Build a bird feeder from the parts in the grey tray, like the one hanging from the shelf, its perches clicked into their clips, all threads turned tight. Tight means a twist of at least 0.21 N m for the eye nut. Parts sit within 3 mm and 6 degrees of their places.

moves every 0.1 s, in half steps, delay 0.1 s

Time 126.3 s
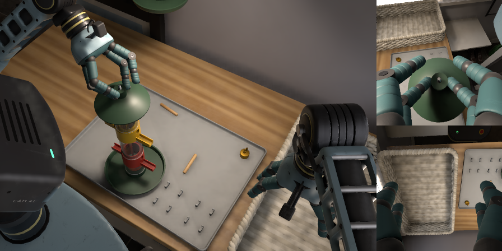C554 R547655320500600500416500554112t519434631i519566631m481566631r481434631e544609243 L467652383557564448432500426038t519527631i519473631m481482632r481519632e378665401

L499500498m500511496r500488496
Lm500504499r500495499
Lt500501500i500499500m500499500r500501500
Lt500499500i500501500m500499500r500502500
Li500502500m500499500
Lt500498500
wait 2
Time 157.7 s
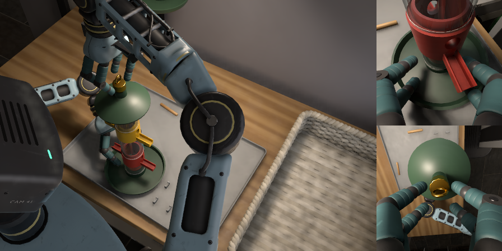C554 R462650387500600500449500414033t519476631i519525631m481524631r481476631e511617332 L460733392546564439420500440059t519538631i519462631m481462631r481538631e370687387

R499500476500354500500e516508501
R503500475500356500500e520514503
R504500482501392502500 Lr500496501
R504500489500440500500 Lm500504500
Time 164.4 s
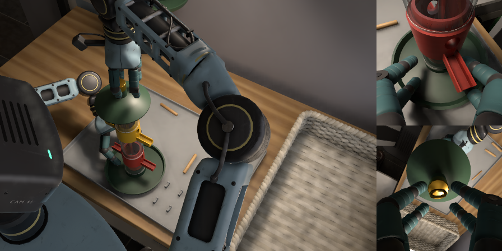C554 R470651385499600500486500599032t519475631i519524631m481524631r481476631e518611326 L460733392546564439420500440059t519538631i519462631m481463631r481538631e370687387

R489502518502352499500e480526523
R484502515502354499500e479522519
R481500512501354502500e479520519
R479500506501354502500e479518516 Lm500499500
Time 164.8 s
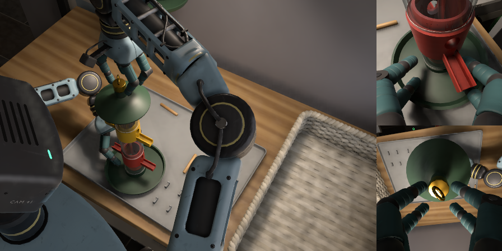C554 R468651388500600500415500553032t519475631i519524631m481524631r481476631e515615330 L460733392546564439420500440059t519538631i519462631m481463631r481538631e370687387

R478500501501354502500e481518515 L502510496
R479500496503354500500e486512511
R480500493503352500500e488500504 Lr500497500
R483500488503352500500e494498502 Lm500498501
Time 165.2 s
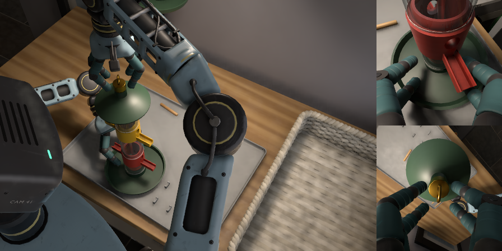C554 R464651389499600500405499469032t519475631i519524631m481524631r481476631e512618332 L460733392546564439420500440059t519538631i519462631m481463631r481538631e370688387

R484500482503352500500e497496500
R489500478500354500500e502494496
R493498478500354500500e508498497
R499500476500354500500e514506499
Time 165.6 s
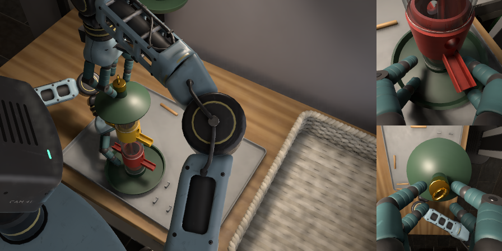C554 R461651386500600500463500407032t519475631i519524631m481524631r481476631e511617332 L460733392546564439420500440059t519538631i519462631m481463631r481538631e370687387

R503500475501354502500e520516503
R504500479501380502500e517516502
R503500488501426502500e508508501
R504500495500468500500
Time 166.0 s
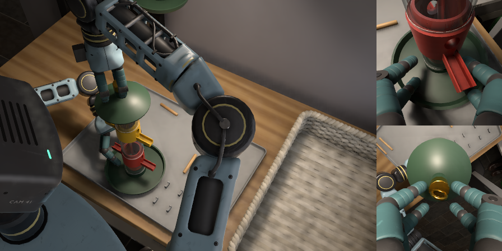C554 R461651382500600500541500409032t519475631i519524631m481524631r481476631e514619332 L460733392546564439420500439059t519538631i519462631m481463631r481538631e370687387

Lm500497500
hold
Lr500498500
Rt500506500i500495500m500495500r500504500 Lm500497501
R500500497500502500500
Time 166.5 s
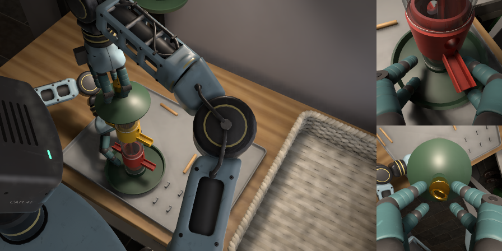C554 R462651382500600500548500412032t519476631i519524631m481524631r481476631e515619332 L460733392546564439420500440059t519538631i519462631m481463631r481538631e370688387

Rr500504500
R500498497500502500500r500501500 Lm500496501
R502498499500510500500t500505498i500493498m500494498r500506498
R499500506500548500500t500509497i500488496m500489496r500511497
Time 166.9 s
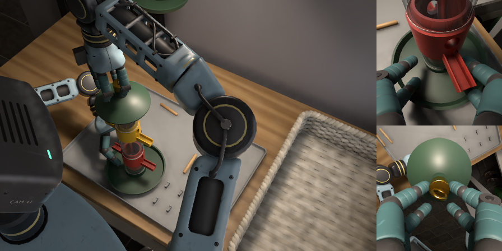C554 R462651382500600500547500412024t519480632i519520631m481519631r481480631e515619332 L460733392546564439420500439059t519538631i519462631m481463631r481538631e370688387

R500500513500592500500t500510496i500486495m500487495r500513496 Lr500498501
R502500519500626500500t500510497e482484499
R504500522500642500500t500509497i500488496m500496499r500504499e482482496
R509498521500646500500t500507498i500490497m500501501r500499501e484482495 Lm500496500
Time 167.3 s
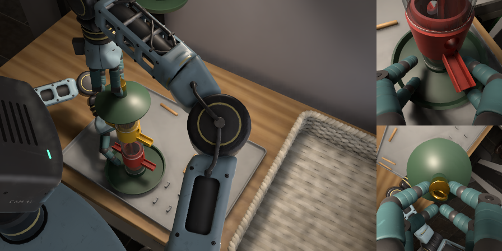C554 R461651385500600500495500400021t519482631i519519631m481507626r481492627e513618332 L460733392546564439420500439059t519538631i519462631m481462631r481537631e370688387

R512498519500648500500t500505499i500492498m500505503r500495502e486484495
R517498515500646500500t500504499i500494498m500506502r500494502e494486495 Lm500495500
R520500513500646500500t500503499i500495499m500506502r500494502e497484492 Lr500499500
R523500507498646501500i500496499m500505501r500495501e503484490
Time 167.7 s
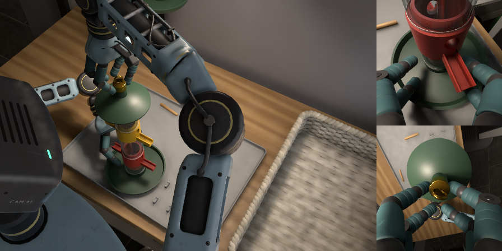C554 R463651388500600500420500440022t519482631i519520631m481511629r481488629e511615331 L460733392546564439420500440059t519538631i519462631m481462631r481537631e370688387

R524498505498648501500t500502499i500497499m500504501r500496501e506482488
R524498499497648500500t500503500i500496499m500502501r500498501e509482486
R524500495499648498500t500505499i500492498m500498500r500502500e511478484
R522500489499646498500t500507498i500489497m500494498r500506498e513476480
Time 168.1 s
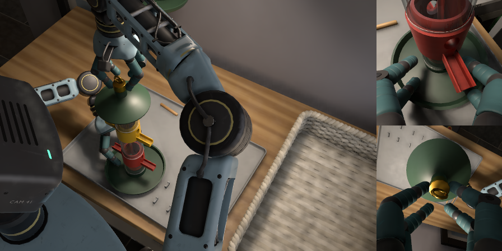C554 R467651389499600500403499523023t519481631i519520631m481515630r481484630e512612329 L460733392546564439420500440059t519538631i519462631m481462631r481537631e370687387

R521500484500646500500i500491497m500495498r500505498e513474478 Lr500500501
R515498481498646501500t500505498i500494498m500499499r500501499e511472474
R513498478498648501500t500504499i500496499m500503501r500497501e507470472
R507498477498648501500t500503499i500497499m500505502r500495502e504468472
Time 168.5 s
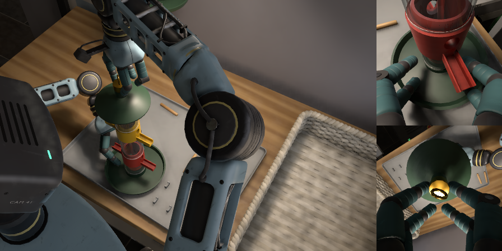C554 R470651386500600500455500589022t519481631i519519631m481511628r481488629e514608325 L460733392546564439420500440059t519538631i519462631m481462631r481537631e370687387

R502498476500648500500e495464471
R497498477497646500500e488464471
R493500478497646500500r500499500e485468474
R487500480498648501500t500504499i499495499m500499500r500501500e487478482 Lr500501500
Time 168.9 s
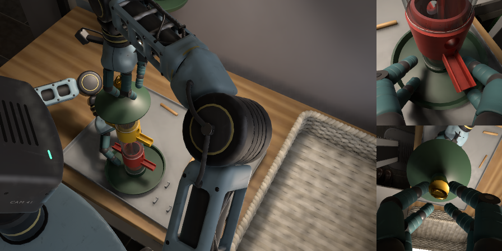C554 R470651382500600500540500592023t518481631i519519631m481515630r481484630e514602320 L460733392546564439420500440059t519538631i519462631m481462631r481537631e370687387

R485498484500648500500t500505499e493490490
R480498487500648500500i499494498m500498499r500502499e492496499
R480498493498646501500e487496502
R478500497498646501500t500504499i499496499m500501500r500499500e473490498
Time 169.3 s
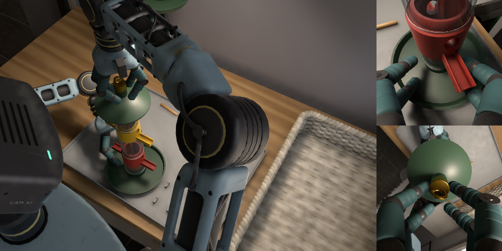C554 R467651380500600500596499528022t518481631i519519631m481514630r481485630e512599318 L460733392546564439420500440059t519538631i519462631m481462631r481537631e370688387

R480500500498638501500t500503499i499497499m500502501e464486495
R487498502500600500500i499497499m500503501r500497501
R494498502t501502499i499498499
R500498500500518500500i499498499 Lr500502501
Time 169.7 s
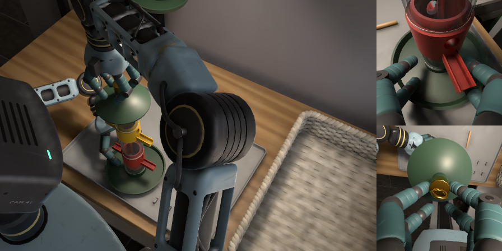C554 R464651380500600500590500457023t518481631i519520631m481516630r481483630e507597317 L460733392546564439420500440059t519538631i519462631m481462631r481537631e370688387

Ri499497499
Rt500504499i499493498m500498499r500502499 Lm500495501
Rt500506498i499491497m500495498r500505498
Rt500503499i500496499m500497499r500502499
R502500499500498500500t500499500i500501500m500501501r500499501
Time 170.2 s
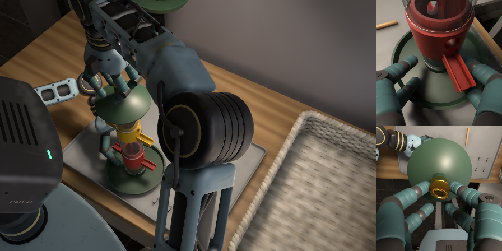C554 R464651380500600500589500454022t519481631i519520631m481515630r481484630e507597317 L460733392546564439420500440059t519538631i519462631m481462631r481538631e370688387

Rt500497500i500503500m500505501r500495501 Lm500495500
Rt500495500i500505500m500507501r500493501
R505500496500474500500m500507500r500494500
R512500493500428500500t500497500i500502500m500506500r500495500
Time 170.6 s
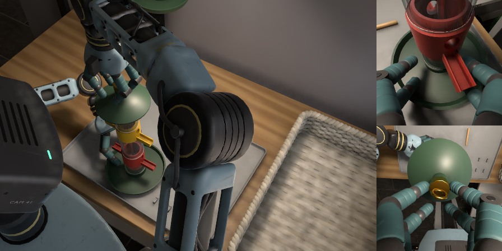C554 R464651380500600500589500455028t519478631i519522631m481517630r481482630e507597317 L460733392546564439420500440059t519538631i519462631m481462631r481538631e370688387

R521500494503386500500m500505501r500496501e537518509
R524500499503364500500e540522513 Lr500503500
R525500503503356500500e538528517
R523500507500354500500e531532521
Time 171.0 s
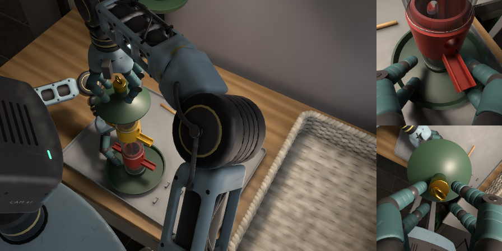C554 R466651380500600500600500507033t519475631i519524631m481523631r481476631e512599318 L460733392546564439420500440059t519538631i519462631m481462631r481538631e370688387

R521500511500354500500e525536523
R518500514500354500500e519536525
R513502518502354499500e512536526
R509500521503354500500e505534526
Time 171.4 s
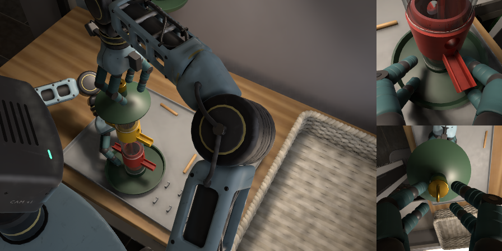C554 R470651382500600500558500581033t519475631i519524631m481524631r481476631e517605322 L460733392546564439420500440059t519538631i519462631m481462631r481538631e370687387

R503502520501354502500e498534527
R499500521500354500500e491532527
R493500520502352499500e485530527 Lr500503501
R489500518503352500500e481526525
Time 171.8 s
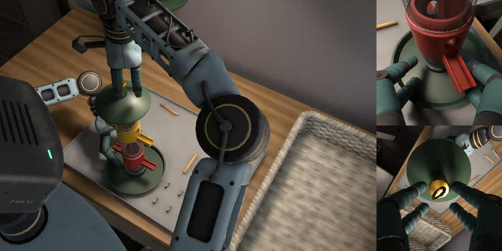C554 R470651386500600500476500597033t519475631i519524631m481524631r481476631e517611326 L460733392546564439420500440059t519538631i519462631m481462631r481538631e370687387

R485502514503354500500e481524522
R483500511500354500500e477522520
R479500506500354500500e479520519
R478500501500352500500e481518515
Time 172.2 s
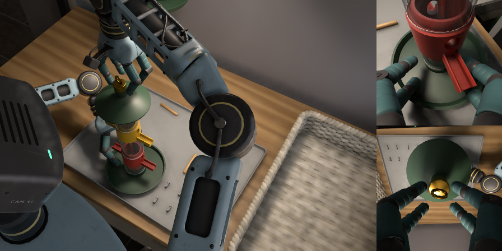C554 R468651389500600500410500543033t519475631i519524631m481524631r481476631e514615330 L460733392546564439420500440059t519538631i519462631m481462631r481538631e370688387

R478500497503354500500e487516512
R478500491503354500500e490514510
R482500486501354502500e494500502
R484500482501352502500e499498498
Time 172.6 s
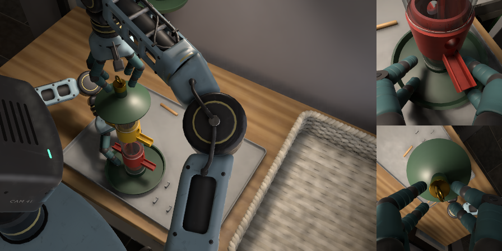C554 R464651389500600500409500459033t519475631i519524631m481524631r481476631e512618333 L460733392546564439420500440059t519538631i519462631m481462631r481538631e370687387

R487500480501352502500e503498498
R492500476501354502500e508494494
R499500476501354502500e515500496
R503498475503354500500e519504498
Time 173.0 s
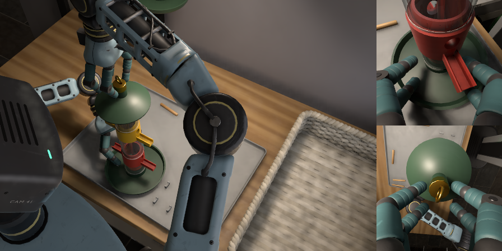C554 R461651386500600500474500403033t519475631i519524631m481524631r481476631e512617332 L460733392546564439420500440059t519538631i519462631m481462631r481538631e370688387

R504500479502380499500e516510501 Lm500496500
R505500486500426500500
R502500493500468500500 Lr500504500
hold
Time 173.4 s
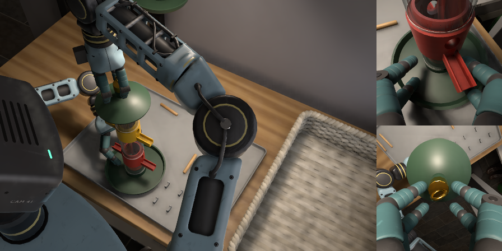C554 R462651382500600500544500410033t519475631i519524631m481524631r481476631e515618332 L460733392546564439420500440059t519538631i519462631m481462631r481538631e370687387

hold
L499510496
Rt500505500i500495500m500495500r500505500
R500500500
R500500500500502500500t500505500m500495500r500505500
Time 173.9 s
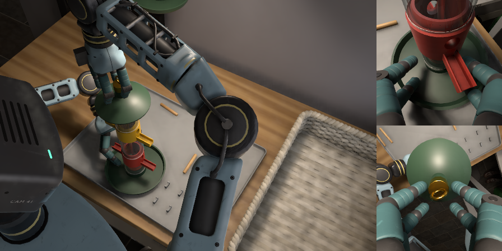C554 R462651382500600500548500412031t519476631i519524631m481523631r481476631e515618332 L460733392546564439420500440059t519538631i519462631m481462631r481538631e370687387

Rt500502499i500497499m500497499r500504499 Lr500504501
R500500500500510500500t500505498i500492497m500492497r500508497
R499500506500548500500t500509497i500486495m500487495r500513495
R498500514500594500500t500509497i500486495m500487495r500513495e484488499
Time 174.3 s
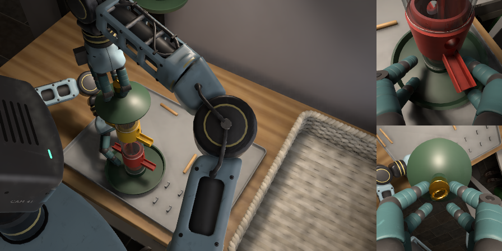C554 R462651382500600500546500411023t519480631i519520631m481518630r481483630e515618332 L460733392546564439420500440059t519538631i519462631m481461631r481538631e370687387

R499498518500628500500t500509497i500486496m500491497e480484497
R501498522499642498500r500504499e479482496
R507498520499644498500t500507498i500488496m500500501r500501500e482484496 Lm500497500
R512498519500646500500t500506499i500489497m500501501r500499501e488486497
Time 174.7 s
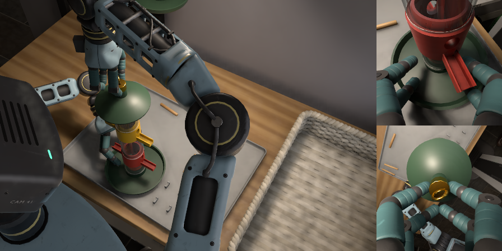C554 R461652385500600500484500401021t519482630i519519631m481507627r481493627e512616331 L460733392546564439420500440059t519538631i519462631m481461631r481538631e370688387

R518498517500646500500t500505499i500491497m500503501r500498501e492486493
R520498513500648500500t500504499i500492498m500504502r500496502e497486492 Lm500497501r500505501
R522500509500646500500t500503499i500494498m500505502r500495502e501484492
R524500505500646500500t500502500i500496499m500505502r500494502e506482488
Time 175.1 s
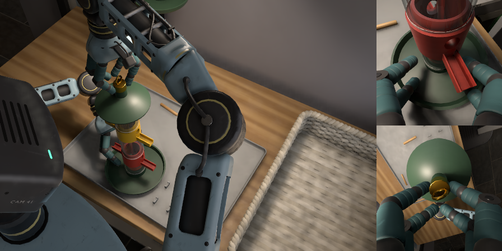C554 R464651388500600500414500449021t519482631i519519631m481509628r481491628e510614330 L460733392546564439420500440059t519538631i519462631m481461631r481538631e370688387

R524500499499646498500i500497499m500505501e508480484
R524500495499648498500t500501500m500504501r500496501e509478483 Lm500498500
R522500489499648498500e511476479 Lr500505500
R519498485500648500500e512474476
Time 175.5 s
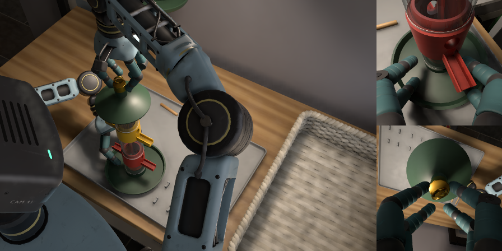C554 R467652389500600500406500533023t519481631i519520631m481515630r481486630e512610328 L460733392546564439420500440059t519538631i519462631m481462631r481538631e370687387

R515498481498646501500t500504499i500495499m500499500r500501500e509470473
R511498479498646501500t500505498i500493498m500497499r500503499e507468472
R506500475498646501500t500506498m500496499r500504499e501466472
R501498474500648500500t500505498e494466469
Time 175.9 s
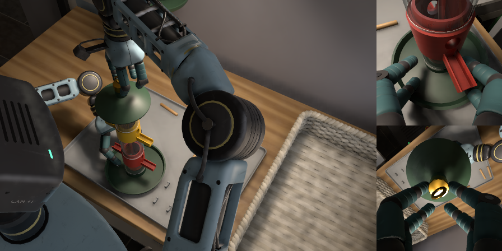C554 R470652386500600500465500594022t518480631i519519631m481515630r481486630e514605323 L460733392546564439420500440059t519538631i519462631m481462631r481538631e370687387

R495498476500648500500e488468471
R490498477500648500500i500494499m500500499r500500499e493478480
R485498481498646501500t500504499i500495499m500501500r500499500e498490491
R482500483498646501500e499498498
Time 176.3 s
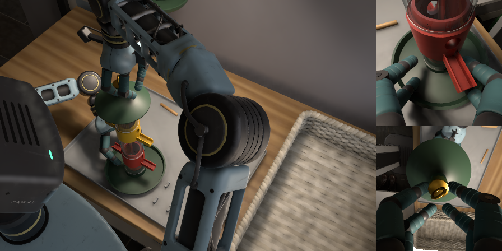C554 R470652382500600501550499587022t518480631i519519631m481512629r481488629e513600318 L460733392546564439420500440059t519538631i519462631m481462631r481538631e370688387

R480500487498646501500t501505499i499494498m500499500r500501500e493498500
R478498494497648500500t501506499i499493498e488500504
R477498500497648500500i499493498e476492501
R478500504500640500500i499494498e468488497
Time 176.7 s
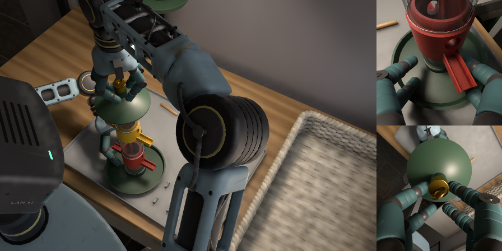C554 R467652380500600500598500518022t518480631i519519631m481512629r481488629e512599318 L460733392546565439420500440059t519538631i519462631m481462631r481538631e370688387

R485500504500598500500t500504499i499495499m500502501r500498501e472488493
R492500503500552500500t500503499i499496499m500503501r500497501e485494497 L499512496
Rt500502499i499497499m500504501r500496501e494498499
Rt500501499i499497499m500504501r500496501
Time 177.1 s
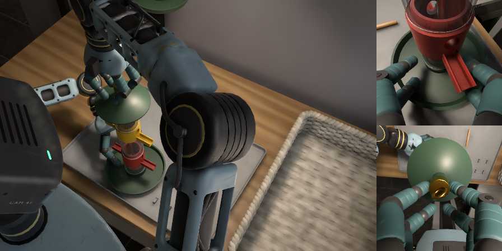C554 R464652380500600500589500455022t518481631i519520631m481513629r481488629e507597317 L460733392546564439420500440059t519538631i519462631m481461631r481538631e370687387

Ri499498499
Rt500502499i499496498m500501500r500499500
R502498499t500501500i500498500m500499500r500501500 L500510497
R502498499500498500500t500500501i500500501
Rt500498500i500502500m500501500r500499500 Lm500499501r500505501
R502500499t500496500i500504500m500504500r500496500 L499510496r500505501
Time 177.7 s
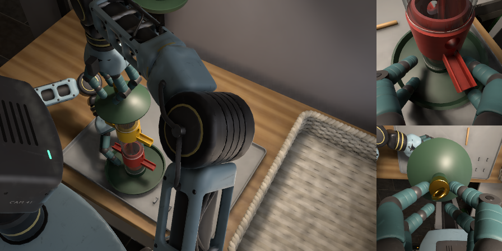C554 R464652380500600500589500454024t518480631i519520631m481515630r481485630e507597317 L460733392546564439420500440059t519538631i519462631m481462631r481538631e370687387

R505500496500476500500t500496500i500504500m500505500r500495500
R511500494502434499500t500497500i500503500m500506500r500494500
R518500494503394500500m500505501r500495501 Lm500498500
R523500497501374502500m500504501r500495501e538526514
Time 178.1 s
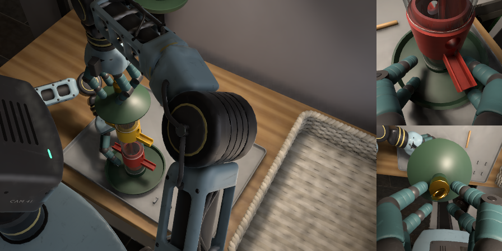C554 R464651380500600500594499467031t518476631i519524631m481519630r481481630e509598318 L460733392546564439420500440059t519538631i519462631m481462631r481538631e370687387

R523500500500366500500m500503501e534528515
R521500504500364500500e528530517
R519500508502364499500e526532521
R517500512500364500500m500501500e520532523
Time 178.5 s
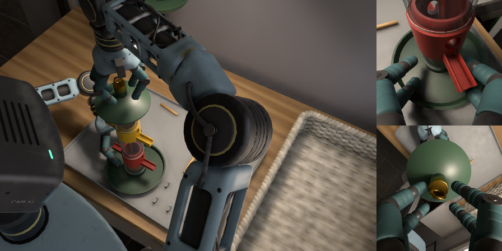C554 R468651380500600500591500542033t518476631i519525631m481523631r481476631e515602320 L460733392546564439420500440059t519538631i519462631m481462631r481538631e370687387

R515502516500364500500e513532523
R511502517500364500500e505532524
R505500519501364502500e501532524 Lr500505500
R500500520501364502500e495532524
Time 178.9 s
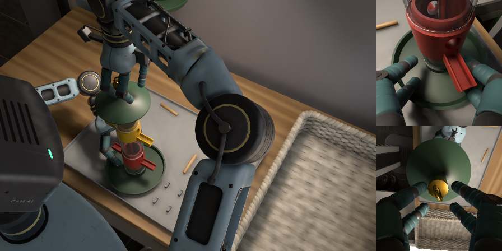C554 R470652383500600500532500595033t518476631i519525631m481524631r481476631e518607324 L460733392546564439420500440059t519538631i519462631m481462631r481538631e370687387

R497500520501364502500e491530524
R495502519502364499500e487528522
R489500516502364499500e484524522
R485500514503364500500e483522521
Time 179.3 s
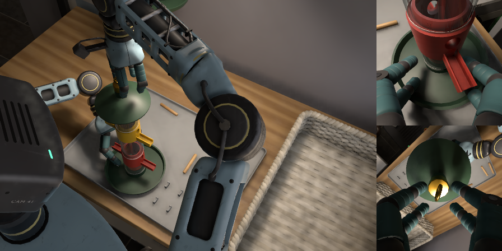C554 R470652387500600500453500588033t518476631i519525631m481524631r481476631e517613328 L460733392546564439420500440059t519538631i519462631m481462631r481538631e370687387

R482500509501364502500e482518516 Lr500504500
R482500506501364502500 Lm500498500
R478500501502364499500
R479500499502364499500
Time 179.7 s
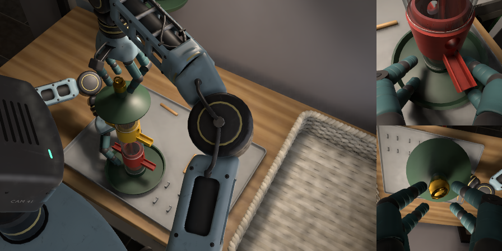C554 R467651389499600500404499526033t518476631i519525631m481524631r481476631e514616331 L460733392546564439420500440059t519538631i519462631m481462631r481538631e370687387

R480500493502364499500e487512510
R482500489501364502500e493498500
R486500488501388502500e496492498
R491500492501432502500e498492497
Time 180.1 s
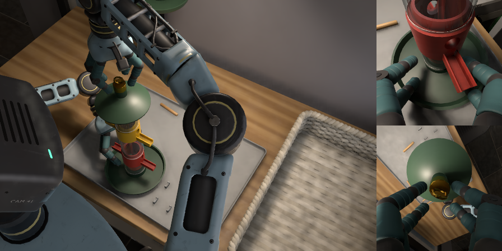C554 R463652388500600500414500448033t518476631i519525631m481524631r481476631e511618333 L460733392546564439420500440059t519538631i519462631m481462631r481538631e370687387

R498500497500470500500
hold
R502500499
Lr500505501
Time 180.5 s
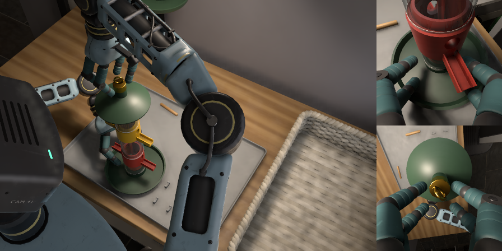C554 R462652388500600500434500425033t518476631i519525631m481524631r481476631e511617332 L460733392546564439420500440059t519538631i519462631m481462631r481538631e370688387

Rt500505500i500495500m500495500r500505500
R500498497500502500500
Rt500505500i500494500m500495500
Rt500501499i500496499m500497499r500502499 Lm500499501
R503500500500508500500t500505498i500491497m500493498r500507498
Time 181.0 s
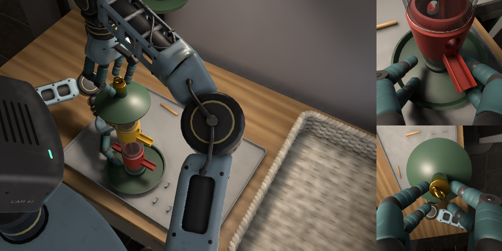C554 R462652388500600500433500425026t518480631i519522632m481520631r481480631e511617332 L460733392546564439420500440059t519538631i519462631m481462631r481538631e370688387

R507500502500544500500t500508497i500486495m500488496r500512496
R515500506500588500500t500509497i500486495m500489496r500511496
R519498508500618500500t500510497i500484494m500490496r500510496e504488492
R522498506500632500500m500494498r500505498e506484491
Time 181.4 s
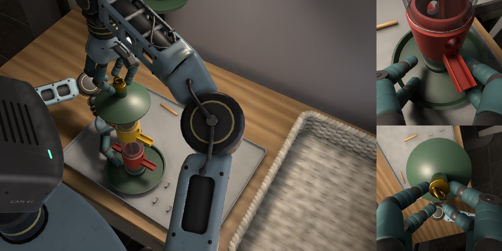C554 R463652388500600500419500442023t518481630i519520631m481510628r481489628e511617332 L460733392546564439420500440059t519538631i519462631m481462631r481538631e370688387

R523498500500636500500i500485495m500497500e509480488 Lr500504501
R522498496499636498500t500508498i500486496m500500501r500500501e510482487
R521498491499636498500t500507498i500488496m500502501r500499501e511480484
R520498490498636501500t501506499i500490497m500503501r500497502e514480482
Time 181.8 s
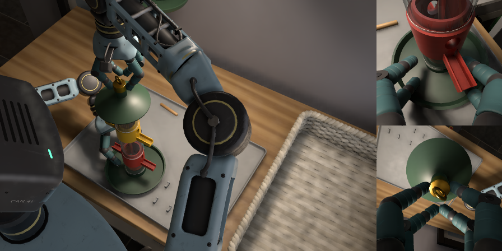C554 R467652389500600500401500517022t518481630i519520631m481507627r481492627e513614330 L460733392546564439420500440059t519538631i519462631m481462631r481538631e370687387

R519498485500636500500t501505499i500492498m500505502r500496502e514478479 Lm500498500r500504500
R515498481500636500500t500504499i500494498m500505502r500495502e514476479
R510500480498636501500t500504499i500496499m500505502r500495502e510474477
R506500478498636501500t500503499i500497499m500505501r500495501e507472477
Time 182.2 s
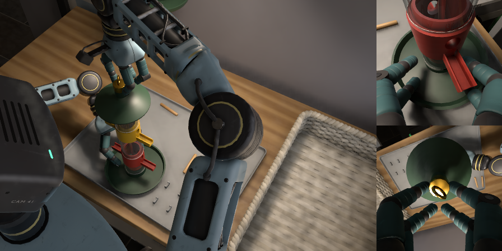C554 R470652387500600501444500583023t519480631i519519631m481511629r481489629e515610327 L460733392546564439420500440059t519538631i519462631m481462631r481538631e370687387

R500498477498636501500r500496501e502470476
R497498477500638500500e496470475
R493498478500638500500t500505498i500494498m500498499r500502499e491468474
R490500480498636501500t500507498i500491497m500494498r500506498e485468477
